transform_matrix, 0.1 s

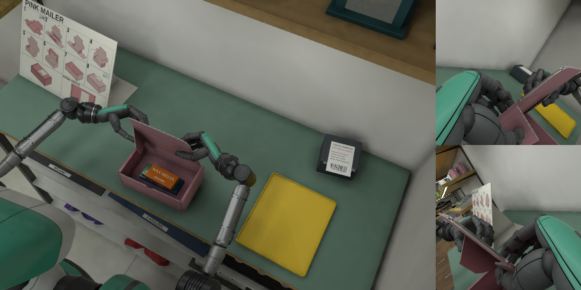R 562 -64 168, -33 88 -33, 89 40 20, 10, tips 17 29 122, 21 55 125, 4 54 125, -12 51 122, -28 52 109. L 559 69 168, -33 -88 -34, -89 41 -19, 28, tips 16 -22 124, 21 -63 124, 4 -66 125, -12 -64 121, -27 -63 109. Base. Camera 2 -426 1208, 50 21 -84, 40 -91 1
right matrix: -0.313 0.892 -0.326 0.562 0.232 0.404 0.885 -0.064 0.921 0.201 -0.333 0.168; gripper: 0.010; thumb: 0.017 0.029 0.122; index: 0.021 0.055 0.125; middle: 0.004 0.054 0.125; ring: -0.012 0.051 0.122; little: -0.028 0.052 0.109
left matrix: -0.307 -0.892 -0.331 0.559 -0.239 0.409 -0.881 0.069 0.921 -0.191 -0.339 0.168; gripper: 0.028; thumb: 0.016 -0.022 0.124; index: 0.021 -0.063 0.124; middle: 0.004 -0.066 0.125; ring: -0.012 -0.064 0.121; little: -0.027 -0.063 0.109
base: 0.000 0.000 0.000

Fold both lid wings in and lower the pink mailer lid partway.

right matrix: -0.458 0.845 -0.276 0.548 0.234 0.414 0.880 -0.062 0.858 0.339 -0.387 0.156; gripper: 0.000; thumb: 0.015 0.040 0.121; index: 0.020 0.041 0.120; middle: 0.004 0.046 0.122; ring: -0.011 0.046 0.120; little: -0.028 0.049 0.109
left matrix: -0.453 -0.846 -0.280 0.544 -0.235 0.417 -0.878 0.067 0.860 -0.332 -0.388 0.160; gripper: 0.013; thumb: 0.015 -0.028 0.123; index: 0.021 -0.062 0.125; ring: -0.012 -0.065 0.121
base: 0.000 0.000 -0.001
